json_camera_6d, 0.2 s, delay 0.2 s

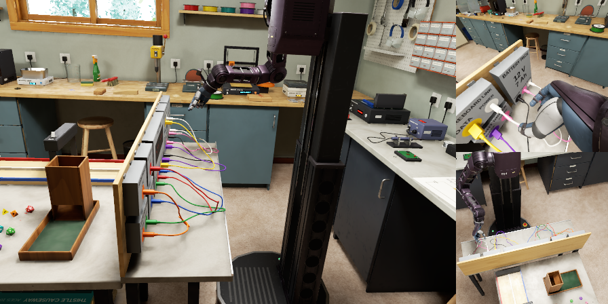R -165 -193 1468, -54 83 -11, -28 -5 96, 22, tips 12 15 105, 12 63 105, 6 37 62, -8 34 55, -18 33 49. Base. Camera 611, 6 -93 -38
{"arm": {"position": [-0.165, -0.193, 1.468], "rotation": [-0.793, -0.551, -0.260, -0.278, -0.052, 0.959], "gripper": 0.022, "thumb": [0.012, 0.015, 0.105], "index": [0.012, 0.063, 0.105], "middle": [0.006, 0.037, 0.062], "ring": [-0.008, 0.034, 0.055], "little": [-0.018, 0.033, 0.049]}, "base": [0.000, 0.000, 0.000]}

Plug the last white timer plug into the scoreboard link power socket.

{"arm": {"position": [-0.107, -0.218, 1.477], "rotation": [-0.762, -0.449, -0.467, -0.477, -0.100, 0.873], "gripper": 0.023, "thumb": [0.012, 0.015, 0.105], "index": [0.012, 0.064, 0.105], "middle": [0.006, 0.037, 0.062], "ring": [-0.008, 0.033, 0.055], "little": [-0.018, 0.032, 0.050]}, "base": [0.000, 0.000, 0.000]}
